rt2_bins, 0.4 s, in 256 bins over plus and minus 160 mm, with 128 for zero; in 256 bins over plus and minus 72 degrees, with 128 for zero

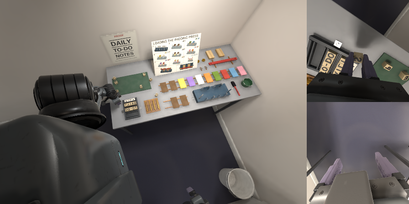R 275 -281 971, 0 0 -100, 0 -100 0, 94. L 62 484 866, 0 1 -100, -16 99 1, 25. Base. Head 66 69. Camera 183 51 1754, 15 33 -93, 91 -41 0

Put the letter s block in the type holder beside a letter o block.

0 128 128 128 128 128 128 0 132 110 128 128 128 63 218 128 128 128 128 128
